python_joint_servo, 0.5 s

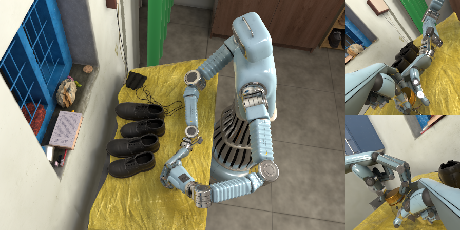R joints 82 -12 -79 64 -16 -27 151, 420 492 767, -41 83 -38, 88 47 6, 44, tips 16 62 128, 26 121 128, 7 123 128, -10 65 58, -22 62 51. L joints -12 80 40 79 125 -85 -72, 423 496 821, 0 0 -100, -60 80 0, 38, tips 17 -62 127, 25 -116 128, 7 -116 127, -10 -65 57, -22 -62 51. Torso joints 198. Camera 518 1062 2195, -4 -55 -84, -100 -4 7
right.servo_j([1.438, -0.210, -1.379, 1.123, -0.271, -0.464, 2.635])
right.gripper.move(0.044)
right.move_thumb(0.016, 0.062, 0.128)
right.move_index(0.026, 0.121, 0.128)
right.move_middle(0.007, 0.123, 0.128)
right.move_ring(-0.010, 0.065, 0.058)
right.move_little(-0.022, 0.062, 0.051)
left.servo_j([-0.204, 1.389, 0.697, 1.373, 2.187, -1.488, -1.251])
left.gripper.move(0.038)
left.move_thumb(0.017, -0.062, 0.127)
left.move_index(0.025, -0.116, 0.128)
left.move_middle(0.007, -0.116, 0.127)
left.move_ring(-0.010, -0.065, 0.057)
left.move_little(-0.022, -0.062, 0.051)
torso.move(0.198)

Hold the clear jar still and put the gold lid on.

right.servo_j([1.443, -0.212, -1.380, 1.121, -0.264, -0.462, 2.635])
right.gripper.move(0.029)
right.move_thumb(0.018, 0.079, 0.125)
right.move_index(0.024, 0.105, 0.125)
right.move_middle(0.007, 0.105, 0.124)
right.move_ring(-0.011, 0.065, 0.057)
right.move_little(-0.021, 0.062, 0.050)
left.servo_j([0.522, 1.499, -0.010, 0.918, 2.202, -1.982, -1.803])
left.gripper.move(0.023)
left.move_thumb(0.018, -0.070, 0.126)
left.move_index(0.024, -0.110, 0.127)
left.move_middle(0.007, -0.110, 0.126)
left.move_ring(-0.010, -0.065, 0.058)
left.move_little(-0.021, -0.062, 0.051)
